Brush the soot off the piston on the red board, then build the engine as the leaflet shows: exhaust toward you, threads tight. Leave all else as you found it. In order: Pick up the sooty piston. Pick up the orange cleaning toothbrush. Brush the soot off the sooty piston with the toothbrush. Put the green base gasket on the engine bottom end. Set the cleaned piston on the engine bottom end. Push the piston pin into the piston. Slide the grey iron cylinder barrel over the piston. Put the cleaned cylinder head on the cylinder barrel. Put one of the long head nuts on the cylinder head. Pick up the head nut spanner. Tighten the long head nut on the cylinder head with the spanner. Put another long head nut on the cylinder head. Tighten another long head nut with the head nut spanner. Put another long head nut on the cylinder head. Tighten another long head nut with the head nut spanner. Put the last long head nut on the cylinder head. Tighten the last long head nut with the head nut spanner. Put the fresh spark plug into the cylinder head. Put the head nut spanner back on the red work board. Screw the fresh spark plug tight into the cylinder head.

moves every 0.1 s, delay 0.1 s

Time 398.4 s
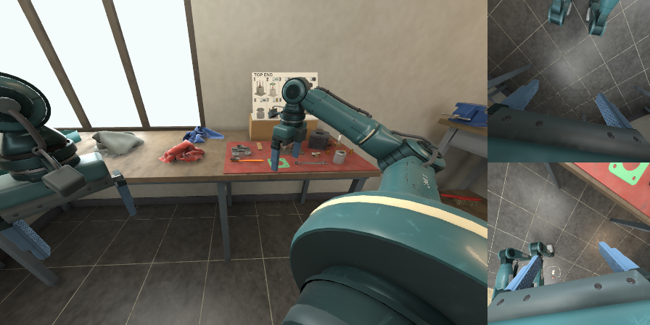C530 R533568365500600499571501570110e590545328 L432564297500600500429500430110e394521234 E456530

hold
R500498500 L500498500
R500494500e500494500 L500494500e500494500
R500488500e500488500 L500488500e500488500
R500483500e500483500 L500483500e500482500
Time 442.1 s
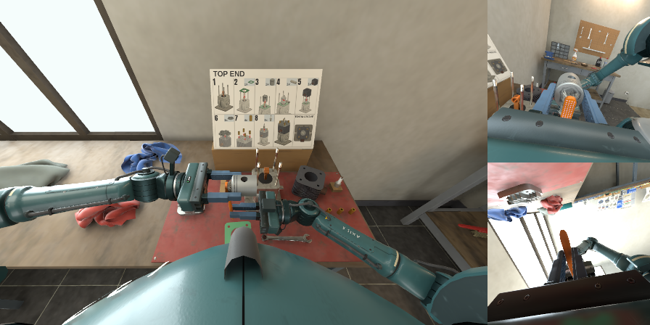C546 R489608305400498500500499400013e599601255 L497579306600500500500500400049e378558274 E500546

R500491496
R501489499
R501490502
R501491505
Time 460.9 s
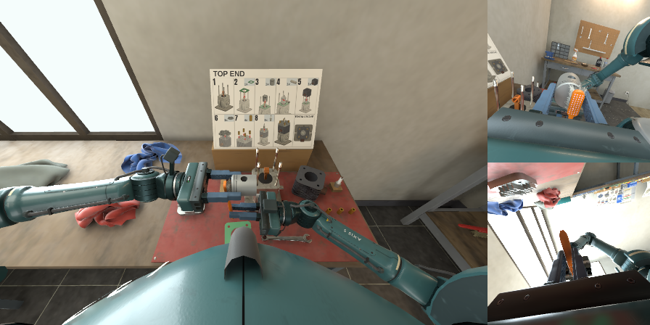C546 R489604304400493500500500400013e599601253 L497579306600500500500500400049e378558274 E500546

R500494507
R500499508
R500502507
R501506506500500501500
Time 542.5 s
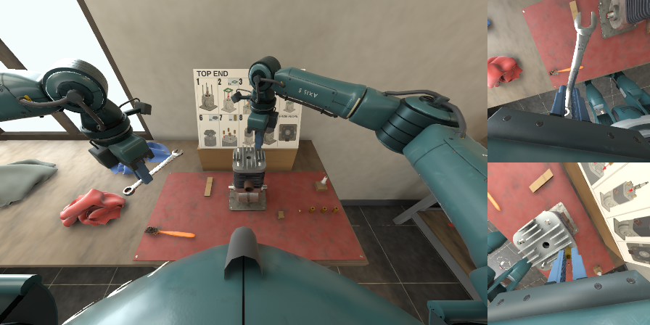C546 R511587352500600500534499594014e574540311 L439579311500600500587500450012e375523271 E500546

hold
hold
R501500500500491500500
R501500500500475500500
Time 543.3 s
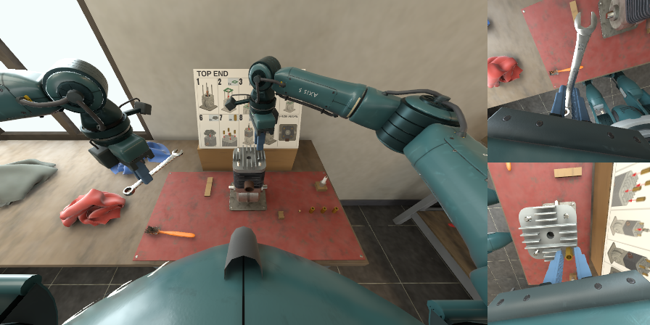C546 R511587352500600500472500596022e574540311 L439579311500600500587500450012e375523271 E500546

R500500500500442500500
R500500500501442500500
R500500500501442500500
R500500500500442500500
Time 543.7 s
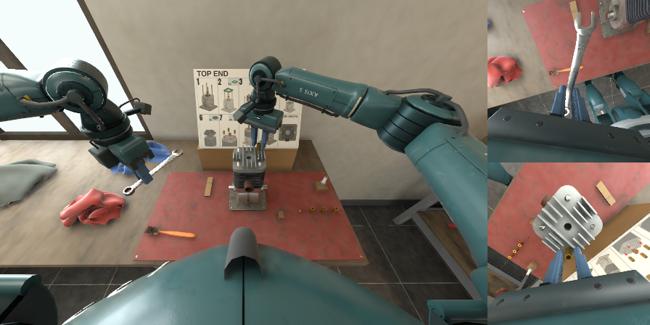C546 R511587352499600500410499543022e574540311 L439579311500600500587500450012e375523271 E500546

R500500500500442499500
R500500500500442499500
R500500500500442500500
R500500500500442500500
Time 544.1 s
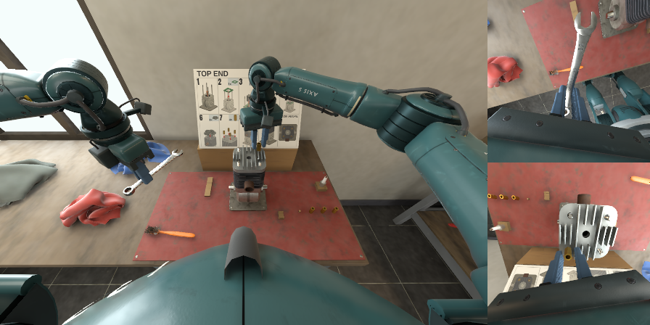C546 R511587352500600500408500461022e574539311 L439579311500600500587500450012e375523271 E500546

R500500500500442500500
R500500500500442500500
R500500500500442500500
R500500500500442500500
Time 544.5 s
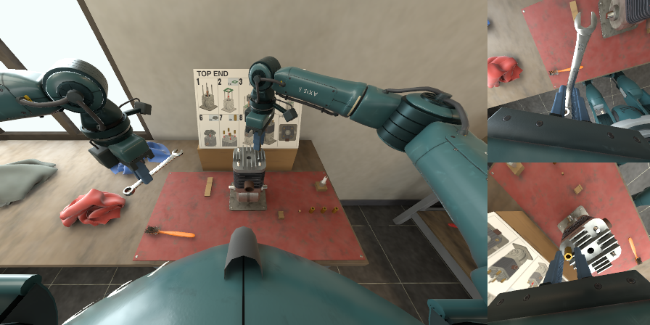C546 R511588352500600499468499405022e574539311 L439579311500600500587500450012e375523271 E500546

R500499500500442500500
R500500500500442500500
R500500500500442500500
R500500500500442500500
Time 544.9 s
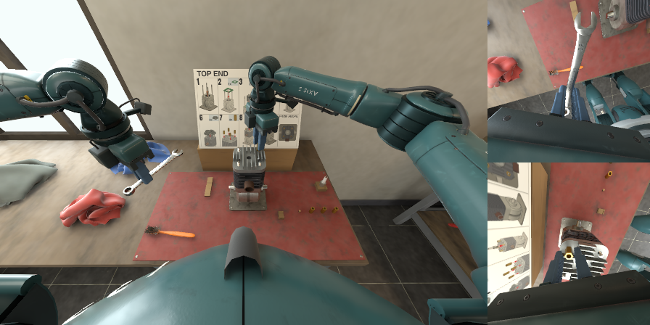C546 R511587352500600499549499413022e573539311 L439579311500600500587500450012e375523271 E500546

R500500500500442500500
R500500500500442500500
R500500500500446500500
R501500500500452500500
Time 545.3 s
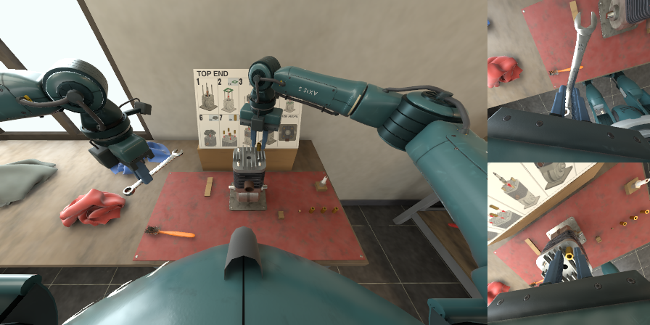C546 R511587352500600500598500479022e573538311 L439579311500600500587500450012e375523271 E500546

R501500500500466500500
R500500500500484500500
R500500500500496500478
hold
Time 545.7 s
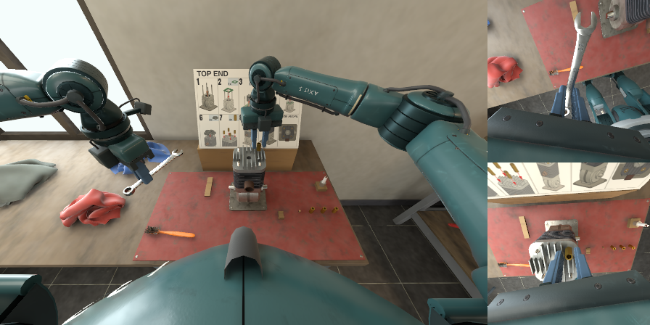C546 R511587352500600500598500519022e574538311 L439579311500600500587500450012e375523271 E500546

hold
hold
hold
hold
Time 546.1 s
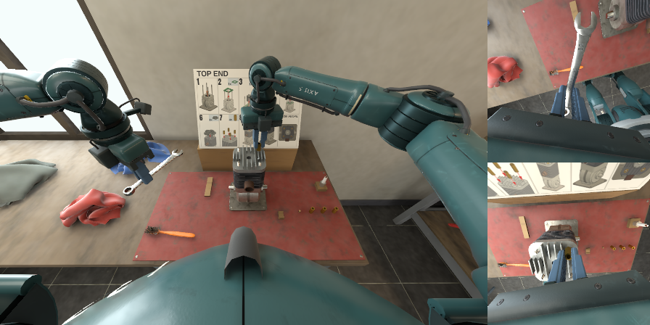C546 R511587352500600500598500519012e574538311 L439579311500600500587500450012e375523271 E500546

R499500500500509500500
R499500500500525500500
R500500500500540500500
R500500500500550500500
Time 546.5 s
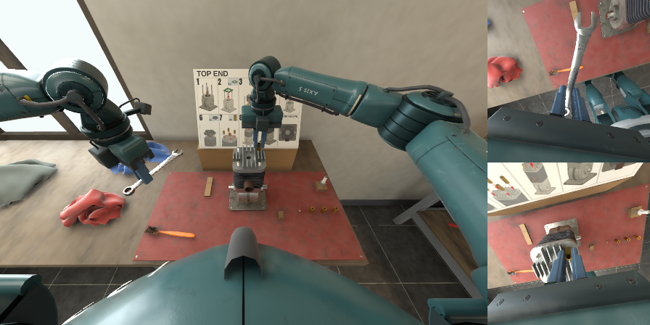C546 R511587352500600500600500495012e573538311 L439579311500600500587500450012e375523271 E500546

R500500500500555500500
R499500500500557500500
R499500500500557500500
R499500500500558500500
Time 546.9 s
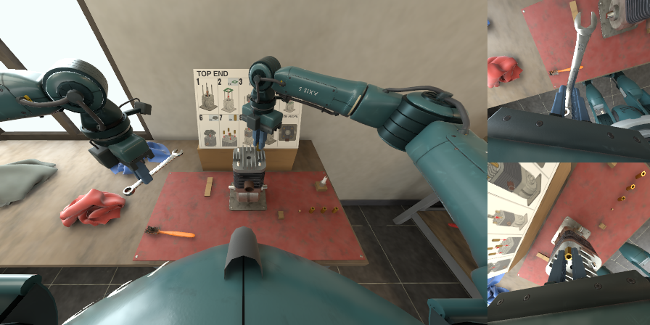C546 R511587352500600500566499425012e573539311 L439579311500600500587500450012e375523271 E500546

R499500500500557500500
R499500500500557501500
R499500500500557501500
R499500500500557500500
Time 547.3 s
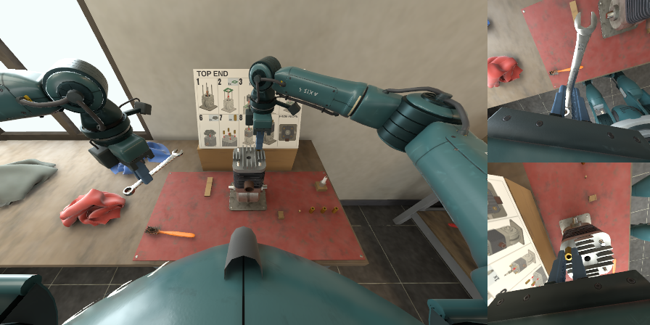C546 R511587352500600500489500401012e574539311 L439579311500600500587500450012e375523271 E500546

R499500500500558501500
R499500500500558501500
R499500500500557501500
R499500500500557501500
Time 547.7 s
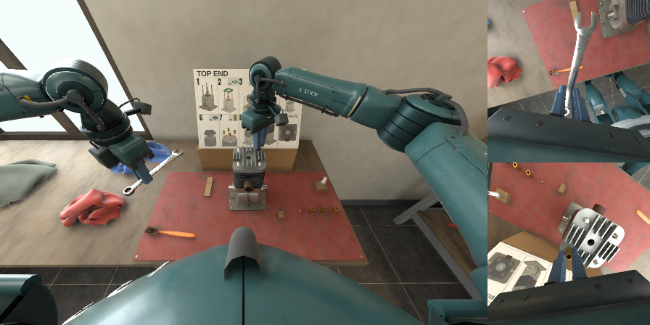C546 R511587352500600500419500442012e574539311 L439579311500600500587500450012e375523271 E500546

R499500500500557501500
R499500500500557501500
R499501500500558501500e501498500
R499501500500557501500
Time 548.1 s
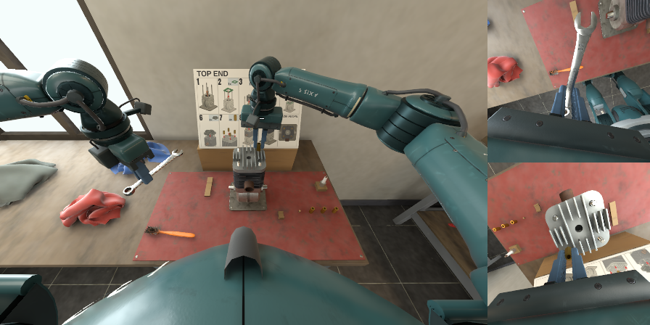C546 R511588352500600500402500521012e574540311 L439579311500600500587500450012e375523271 E500546

R499501500500557501500
R499501500500558501500
R499501500500557501500
R499501500500557501500
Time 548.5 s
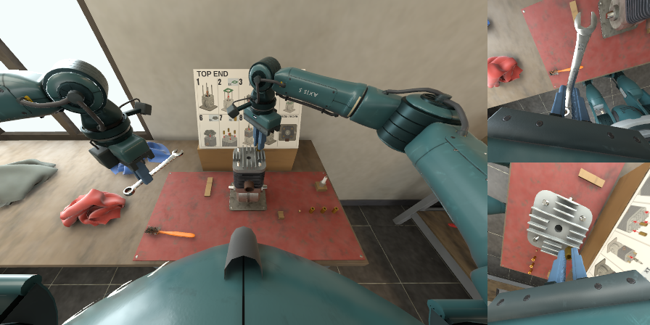C546 R511588352500600500450500587012e574539311 L439579311500600500587500450012e375523271 E500546

R500501500500554501500
R500501500500547501500
R500501500500533500500
R499501500500516500500
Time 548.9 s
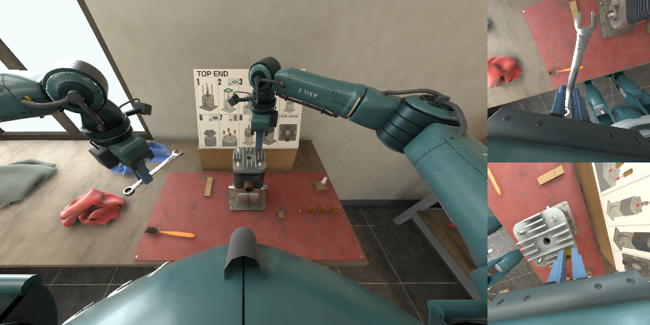C546 R511588352500600500521500598012e574540311 L439579311500600500587500450012e375523271 E500546

hold
hold
R500501500501500500510
hold
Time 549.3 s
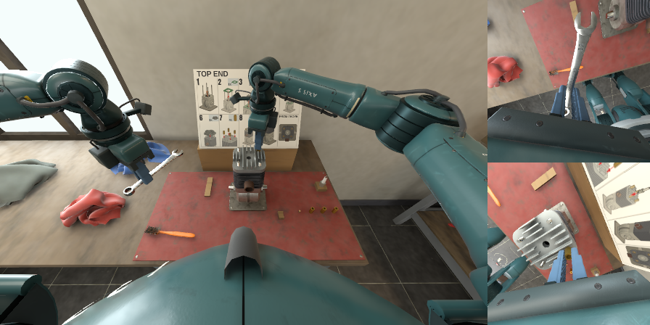C546 R511588352501600500528500596012e573540311 L439579311500600500587500450012e375523271 E500546

hold
hold
R500499500500497500500
R500499500500483500500
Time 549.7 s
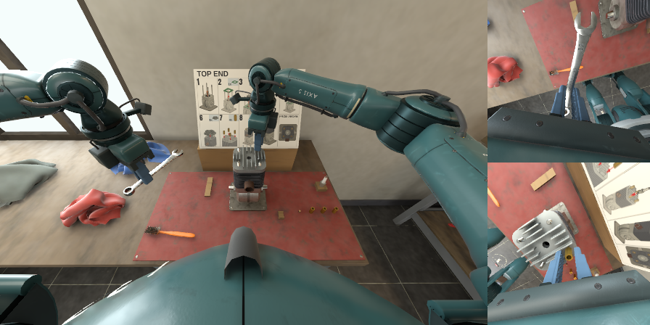C546 R511588352500600501528499596022e574540311 L439579311500600500587500450012e375523271 E500546

R500500500500467500500
R500500500500454500500
R500500500500447500500
R500500500500443500500
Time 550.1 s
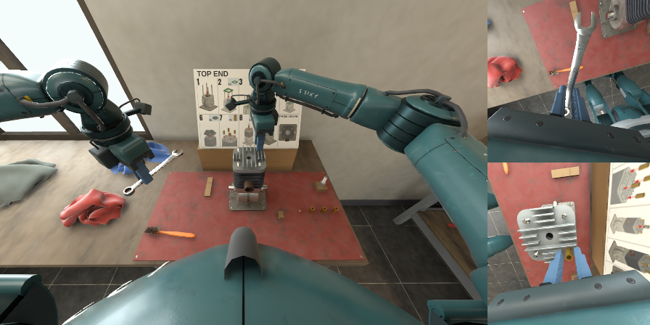C546 R511588352500600501477499597022e574540311 L439579311500600500587500450012e375523271 E500546

R500500500500442499500
R500500500500442499500
R500500500500442500500
R500500500500442500500
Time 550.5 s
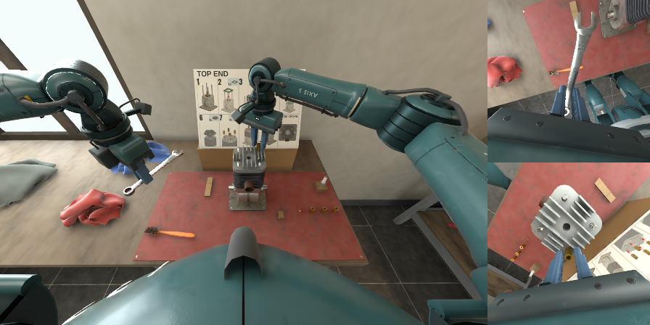C546 R511588352500600500412500548022e574539311 L439579311500600500587500450012e375523271 E500546

R500499500501442500500
R500499500500442500500
R500500500500442500500
R500500500500442500500
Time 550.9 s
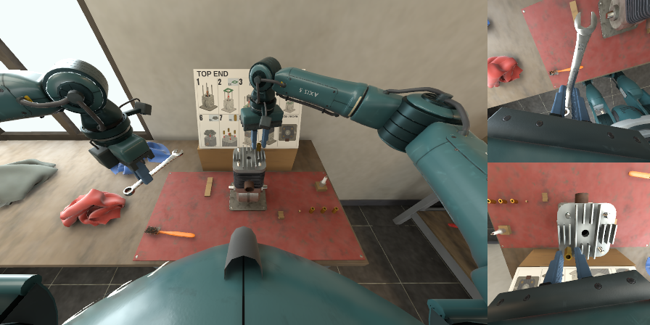C546 R511588352500600500406500466022e574539311 L439579311500600500587500450012e375523271 E500546

R500500500500442500500
R500500500500442500500
R500500500500442500500
R500500500501442500500
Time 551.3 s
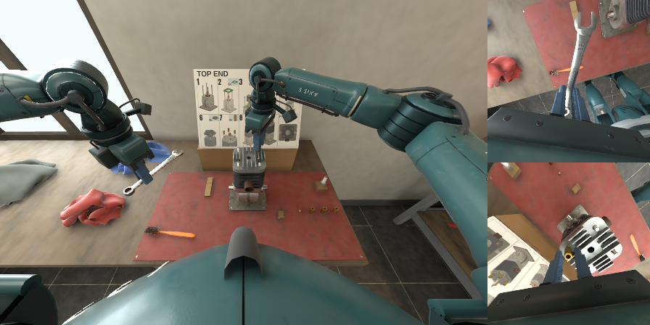C546 R511588352500600499463499407022e574539311 L439579311500600500587500450012e375523271 E500546

R500500500501442500500
R500500500500442500500
R500500500500442499500
R500500500500442499500
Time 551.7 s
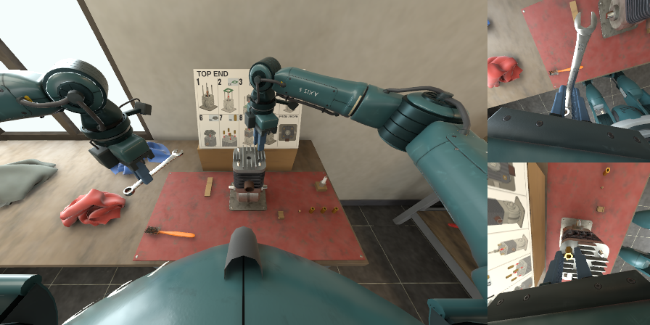C546 R511588352500600500545500411022e574539311 L439579311500600500587500450012e375523271 E500546

R500500500500442500500
R500500500500442500500
R500500500500443500500
R500500500500449500500
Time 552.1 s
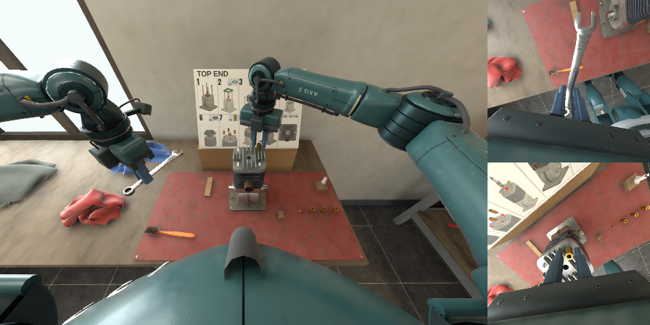C546 R511588352500600500597500474022e574538311 L439579311500600500587500450012e375523271 E500546

R500500500500458500500
R500500500500476500500
R500500500500491500478
hold
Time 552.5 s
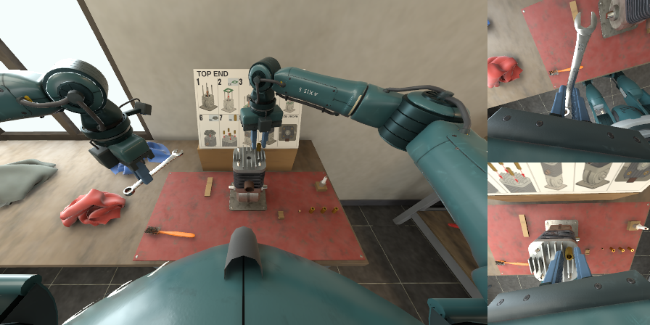C546 R511588352500600500597500523022e574538311 L439579311500600500587500450012e375523271 E500546

hold
hold
R500500500500503500500
R500500500500517500500
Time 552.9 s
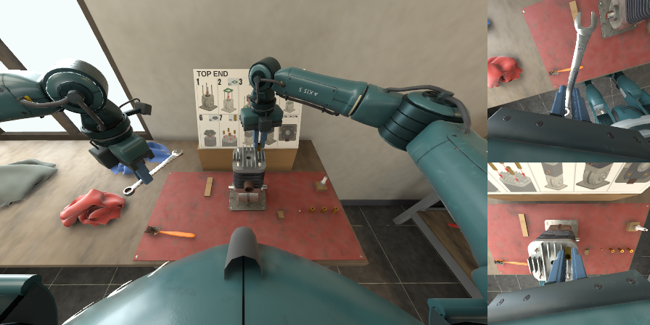C546 R511588352500600500597500523012e574538311 L439579311500600500587500450012e375523271 E500546

R500500500500532500500
R499500500500545500500
R499500500500553500500
R499500500500557500500
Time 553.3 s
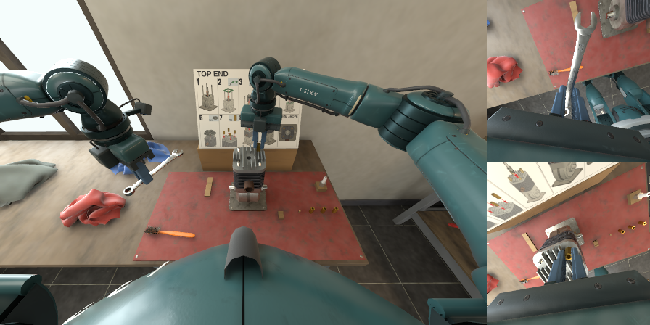C546 R511588352500600500596500473012e574538311 L439579311500600500587500450012e375523271 E500546

R499500500500558500500
R499500500500557500500
R499500500500557501500
R499500500500557501500
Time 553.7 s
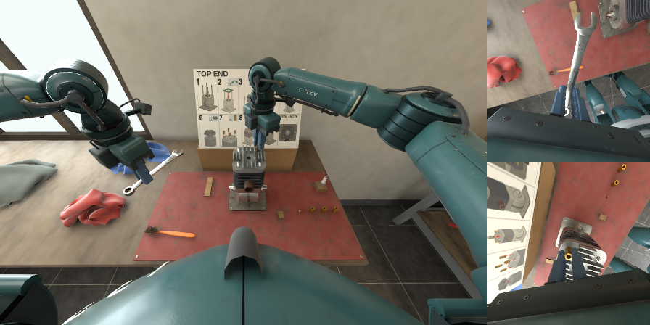C546 R511588352500600500545499411012e573539311 L439579311500600500587500450012e375523271 E500546

R499500500500557501500
R499500500500557501500
R499500500500558501500
R499500500500558501500
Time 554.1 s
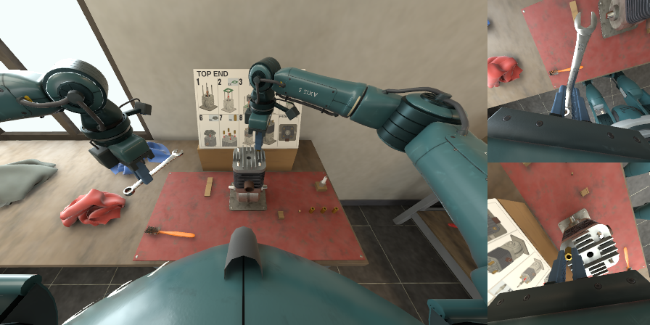C546 R511588352500600500464500407012e573539311 L439579311500600500587500450012e375523271 E500546

R499500500500557501500
R499500500500557501500
R499500500500557501500
R499500500500557501500
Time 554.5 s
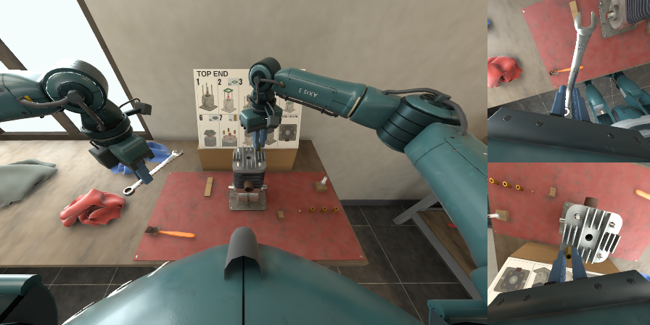C546 R511588352500600500406500465012e574539311 L439579311500600500587500450012e375523271 E500546

R499500500501558501500
R499500500501558501500
R499500500500558501500
R499500500500557501500
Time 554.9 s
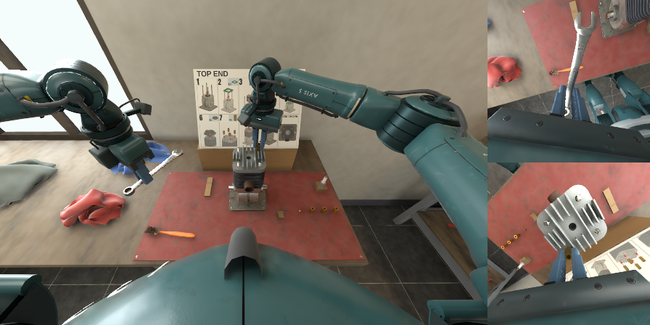C546 R511588352500600500411500546012e574540311 L439579311500600500587500450012e375523271 E500546

R499501500500557501500
R499501500500557501500
R499501500500556501500e501497500
R499501500500550501500
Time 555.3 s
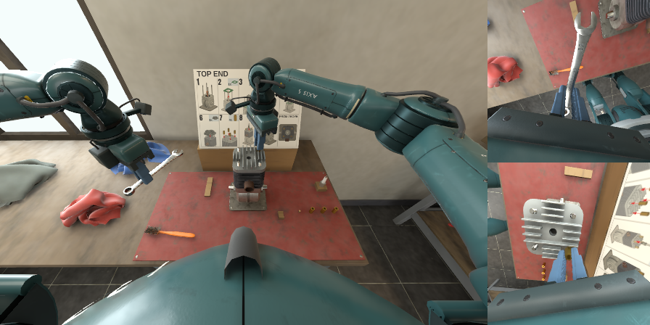C546 R511588352501600500474500597012e573540311 L439579311500600500587500450012e375523271 E500546

R499501500500542501500
R500501500500525501500
hold
hold
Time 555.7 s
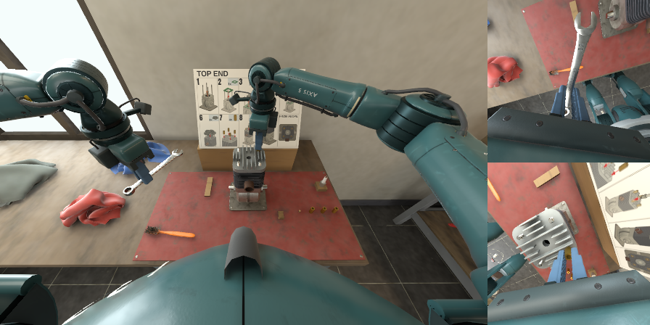C546 R511588352501600500523500597012e573539311 L439579311500600500587500450012e375523271 E500546

R499500500501500500500
hold
hold
R500500500500500500510
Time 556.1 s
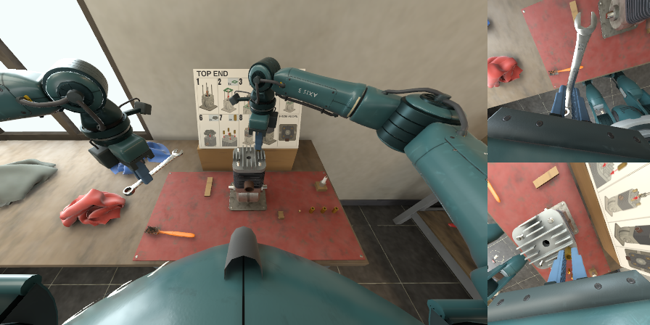C546 R511588352501600500523500597012e573539311 L439579311500600500587500450012e375523271 E500546

hold
hold
hold
R500500500501497500500
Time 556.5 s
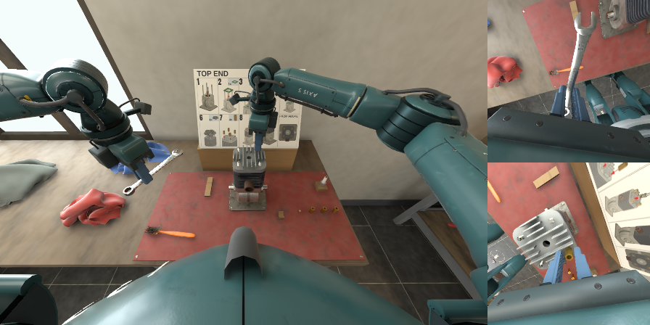C546 R511588352501600500524500597022e573539311 L439579311500600500587500450012e375523271 E500546

R500500500501483500500
R500500500500467500500
R500500501500454500500
R500500501500446500500
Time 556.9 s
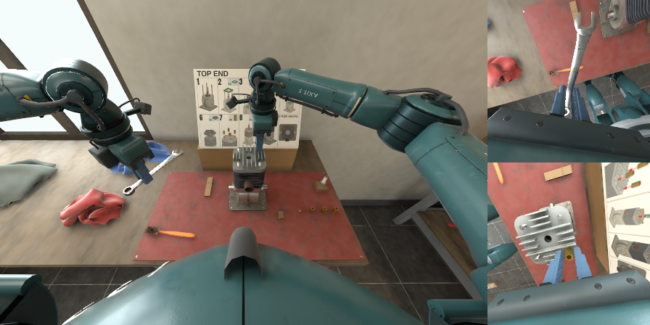C546 R511588352500600500491500600022e574539311 L439579311500600500587500450012e375523271 E500546

R500500500500443500500
R500500500500443500500
R500500500500442500500
R500500500500442500500
